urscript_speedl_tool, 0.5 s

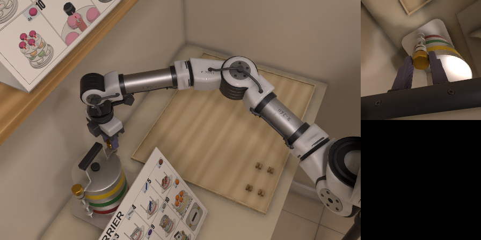R -253 904 659, 0 100 0, 72 0 -69, 28. Base. Camera 1954, -4 78 63, 100 5 0

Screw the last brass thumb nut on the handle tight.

speedl(in_tool([0.000, 0.000, -0.001, 0.00, 0.00, -0.06]), a=5)
rq_move(156)
set_base([0.000, 0.000, 0.000])
